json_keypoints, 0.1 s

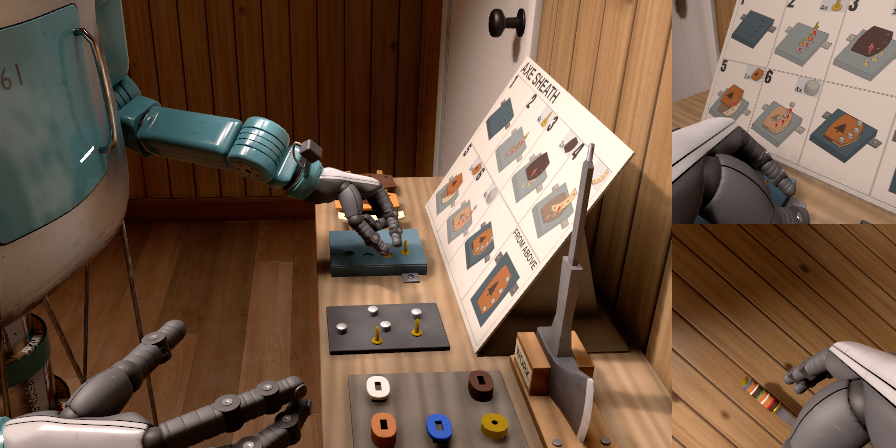R 416 -239 253, 45 89 9, 89 -45 5, 96, tips 15 -12 123, 21 106 124, 4 106 125. L 427 298 65, 62 -32 -72, -44 -90 3, 6, tips 15 -32 124, 16 -61 126, 7 -44 74. Base. Camera 584 -595 552, -22 86 -45, 97 25 -1
{"right": {"points": [362.0, -345.8, 242.4, 363.9, -212.8, 250.2, 467.3, -265.2, 255.5], "thumb": [15.0, -12.0, 123.1], "index": [21.2, 105.6, 124.3], "middle": [4.0, 106.3, 125.3]}, "left": {"points": [353.7, 337.3, 151.5, 421.8, 286.9, 65.5, 433.1, 310.0, 64.8], "thumb": [14.9, -32.0, 124.2], "index": [15.6, -61.4, 125.5], "middle": [6.5, -43.9, 74.1]}, "base": [0.0, 0.0, 0.000]}

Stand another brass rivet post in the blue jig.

{"right": {"points": [362.0, -345.9, 242.4, 363.9, -212.8, 250.1, 467.3, -265.2, 255.4]}, "left": {"points": [372.5, 298.9, 149.4, 434.4, 241.4, 63.3, 448.5, 262.7, 63.1], "thumb": [14.9, -31.7, 124.2], "index": [15.7, -61.9, 125.6], "middle": [6.5, -43.9, 73.6]}, "base": [-0.2, 0.1, 0.000]}
